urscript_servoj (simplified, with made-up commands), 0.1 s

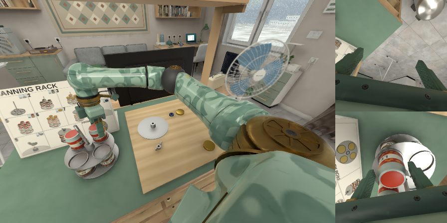R joints 102 31 -86 82 128 -104 -1, 583 -138 139, 1 17 -99, -100 10 0, 68. L joints 91 64 -36 127 154 -153 120, 444 316 309, 43 -1 -90, -1 100 -1, 110. Torso joints 243. Base. Head -52 39. Camera 161 -67 488, 48 -61 -63, -78 -62 0
right: servoj([1.7791, 0.5431, -1.4931, 1.4356, 2.2262, -1.8214, -0.0101])
right: rq_move(97)
left: servoj([1.5803, 1.1152, -0.6308, 2.2107, 2.6803, -2.6694, 2.0969])
left: rq_move(0)
set_torso([0.243])
set_base([0.000, 0.000, 0.0000])
set_head([-0.9017, 0.6814])

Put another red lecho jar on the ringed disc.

right: servoj([1.8164, 0.6546, -1.5082, 1.5254, 2.2454, -1.8206, 0.1101])
right: rq_move(83)
left: servoj([1.5834, 1.1144, -0.6336, 2.2113, 2.6813, -2.6697, 2.0991])
set_base([0.000, 0.000, 0.0001])
